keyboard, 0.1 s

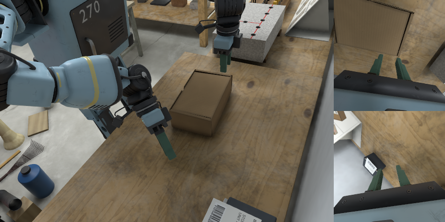R -67 534 388, 34 77 -54, -26 63 73, 38. L 131 503 706, -1 100 0, 44 1 90, 36. Base. Camera 658, -10 70 71, 99 14 0

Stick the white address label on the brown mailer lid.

R> d10 f4 s24 k4 q5 x4
